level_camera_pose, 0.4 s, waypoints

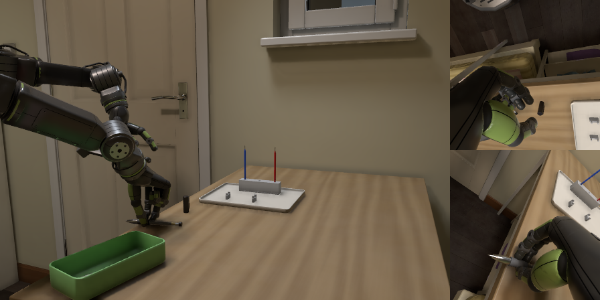R -184 303 859, 0 100 1, 43 0 90, 6, tips 12 35 124, 24 54 123, 7 58 125, -10 43 56, -22 42 51. L -198 176 1003, 85 51 -12, 52 -82 23, 19, tips 15 -31 123, 23 -65 125, 6 -65 124, -10 -40 65, -22 -39 59. Base. Camera 317, 0 17 99, 100 2 0
R454576465500600501543500590006t500500500i500500500m500500500r500500500l500500500 L451544501585551488552418523019t500500500i500500500m500500500r500500500l500500500 B500500500

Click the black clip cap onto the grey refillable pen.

R454578464499600501542500591000t506530487i498490496m498484493 L462536497574567512529453583025t500505501i500498501m500498501r500500501l501500501
